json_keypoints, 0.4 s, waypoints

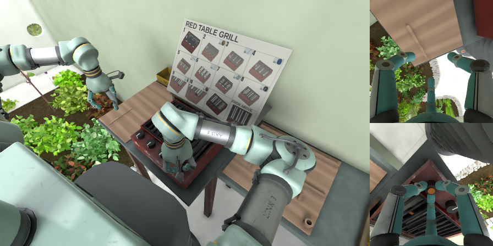R 332 3 103, 0 0 -100, -17 99 0, 21, tips 0 -18 146, 16 9 146, -17 9 147. L 412 420 140, 0 0 -100, -11 -99 0, 74, tips 0 45 147, 39 -22 146, -39 -23 146. Base. Camera 117 -200 676, 51 39 -77, 54 -84 -7
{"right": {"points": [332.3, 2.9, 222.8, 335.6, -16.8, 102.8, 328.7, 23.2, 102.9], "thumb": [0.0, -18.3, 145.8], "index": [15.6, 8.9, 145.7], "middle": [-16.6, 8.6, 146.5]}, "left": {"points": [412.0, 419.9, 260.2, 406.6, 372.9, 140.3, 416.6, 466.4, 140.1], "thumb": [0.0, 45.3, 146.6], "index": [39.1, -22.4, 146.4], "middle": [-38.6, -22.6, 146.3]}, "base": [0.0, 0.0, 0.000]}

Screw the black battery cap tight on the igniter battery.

{"right": {"points": [332.2, 2.9, 224.3, 329.5, -10.0, 104.3, 334.7, 16.1, 104.3], "thumb": [0.0, -7.3, 140.7], "index": [0.7, 3.7, 137.7], "middle": [-0.4, -1.0, 137.5]}, "left": {"points": [411.2, 419.2, 260.2, 406.6, 372.8, 139.8, 416.6, 467.2, 140.5], "thumb": [0.0, 45.4, 146.5], "index": [39.8, -22.3, 147.0], "middle": [-38.8, -23.3, 146.2]}, "base": [-0.1, -0.1, 0.000]}
